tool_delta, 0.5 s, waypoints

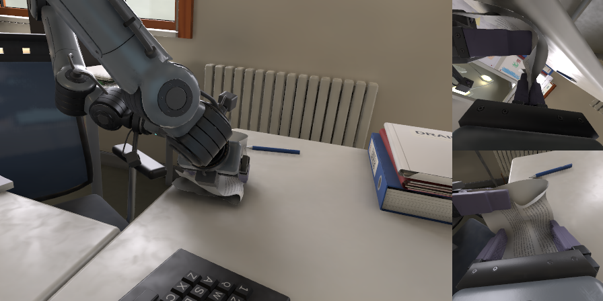R 5 270 588, 14 61 78, 98 0 -18, 89. L -14 221 640, 97 17 -15, 6 44 90, 6. Base. Camera 291, 3 36 93, 100 -7 0

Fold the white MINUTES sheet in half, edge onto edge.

R496500500500499500501 L505468498503494557494 B500500500
